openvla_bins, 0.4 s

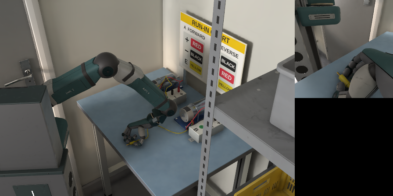R -74 209 1517, -30 96 -2, -88 -26 40, 9, tips 18 28 106, 18 60 108, 6 43 74. Base. Camera 1074, -3 -80 -60

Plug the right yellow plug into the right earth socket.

128 128 128 128 128 128 19 128 128 128 129 126 128 128 128 128 128 128 128
